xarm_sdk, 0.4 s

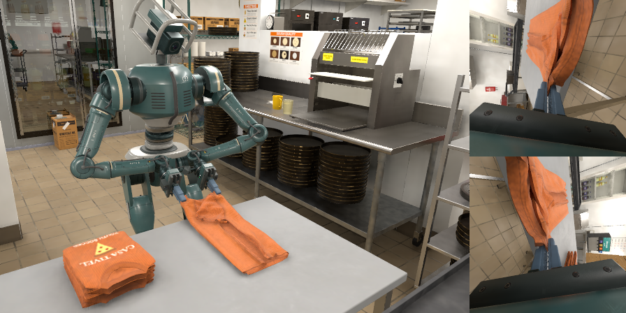R 365 -80 58, 91 1 -41, 41 1 91, 4. L 369 71 54, 91 1 -42, -42 0 -91, 5. Base. Camera 1548 -645 675, -79 53 -32, 55 83 2
right.set_servo_cartesian([364.8, -80.4, 57.9, 114.4, 0.5, 90.8])
right.set_gripper_position(32)
left.set_servo_cartesian([369.3, 71.5, 54.5, -114.8, 0.2, -89.6])
left.set_gripper_position(36)
base.move(0.0, 0.0, 0.0)

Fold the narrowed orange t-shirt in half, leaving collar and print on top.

right.set_servo_cartesian([341.0, -80.6, 76.3, 119.5, 0.4, 90.8])
right.set_gripper_position(10)
left.set_servo_cartesian([344.4, 70.9, 72.7, -120.0, 0.3, -89.6])
left.set_gripper_position(12)
base.move(0.1, 0.0, 0.0)
